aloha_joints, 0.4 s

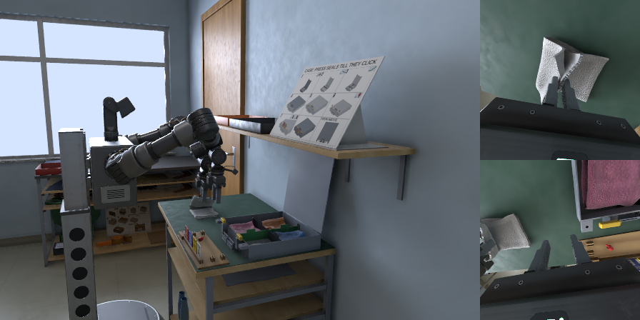R joints 126 31 -125 116 -59 22 -7, 481 -223 922, 0 7 -100, -2 -100 -7, 40. L joints 112 -12 -116 85 -73 26 3, 488 -3 863, -1 20 -98, 0 -98 -20, 10. Torso joints 616. Base. Camera -53 -1699 1381, 40 90 -17, 91 -40 1
[1.959, -0.205, -2.028, 1.488, -1.276, 0.453, 0.055, 0.09, 2.202, 0.540, -2.181, 2.020, -1.035, 0.387, -0.120, 0.37, 0.616, 0.000, 0.000, 0.000]

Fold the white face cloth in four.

[1.951, -0.245, -2.039, 1.444, -1.283, 0.465, 0.046, 0.08, 2.202, 0.540, -2.181, 2.020, -1.035, 0.387, -0.120, 0.37, 0.616, 0.000, 0.000, 0.000]
